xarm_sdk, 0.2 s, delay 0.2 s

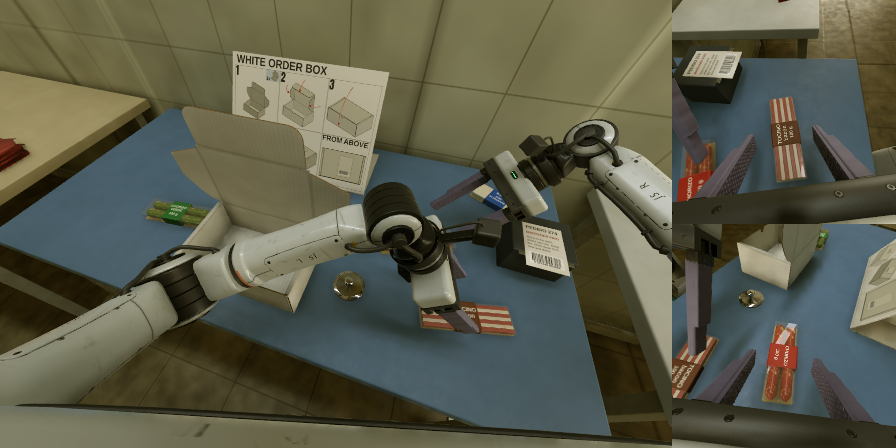R 513 -210 86, -5 68 -73, 100 8 0, 86. L 336 -207 88, -3 -60 -80, -100 5 0, 87. Base. Head 3 52. Camera 145 4 526, 62 3 -78, 5 -100 0
right.set_servo_cartesian([512.7, -210.4, 86.3, 180.0, -43.1, 94.4])
right.set_gripper_position(571)
left.set_servo_cartesian([336.5, -207.2, 88.4, -179.8, -37.2, -93.0])
left.set_gripper_position(575)
base.move(0.0, 0.0, 0.0)
head.move(2.8, 51.7)

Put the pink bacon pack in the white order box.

right.set_servo_cartesian([512.8, -210.3, 86.3, 180.0, -43.1, 94.4])
left.set_servo_cartesian([335.4, -232.5, 31.7, -180.0, -37.1, -92.4])
left.set_gripper_position(529)
